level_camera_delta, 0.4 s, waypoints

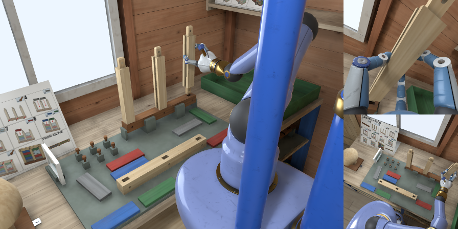R 69 453 1227, -61 0 79, 79 1 61, 49, tips 0 -27 146, 29 20 147, -31 19 147. Base. Camera 1519, -2 53 85, 100 3 0

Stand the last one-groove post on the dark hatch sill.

R501504500501503497485t500517493i495486497m507486497 B500500500
